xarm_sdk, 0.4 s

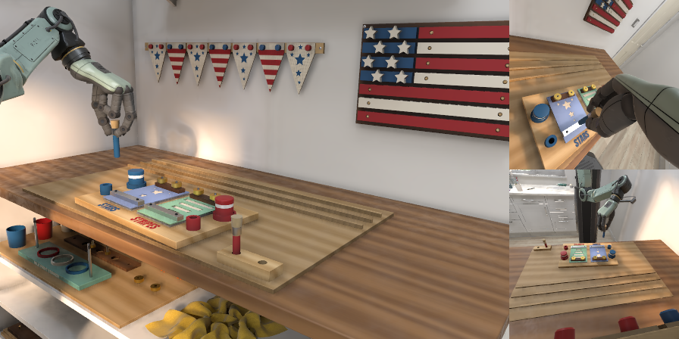R 390 283 202, 1 -1 -100, 81 -59 1, 10, tips 19 41 148, 31 71 150, 8 70 150, -14 51 67. Base. Camera 192 -825 380, 45 86 -24, 89 -45 2
arm.set_servo_cartesian([389.5, 283.1, 202.0, 179.1, -0.2, 54.0])
arm.set_gripper_position(76)
arm.move_thumb(19.4, 41.1, 148.1)
arm.move_index(30.6, 70.7, 149.5)
arm.move_middle(7.6, 70.1, 150.0)
arm.move_ring(-13.5, 51.4, 67.3)
base.move(0.0, 0.0, 0.0)

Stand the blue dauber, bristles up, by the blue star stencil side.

arm.set_servo_cartesian([370.0, 333.0, 139.8, 180.0, -0.7, 54.4])
arm.set_gripper_position(0)
arm.move_thumb(19.5, 48.7, 146.1)
arm.move_index(30.3, 67.8, 148.6)
arm.move_middle(7.4, 65.4, 148.0)
arm.move_ring(-13.5, 51.4, 67.7)
base.move(-0.2, 0.0, 0.0)
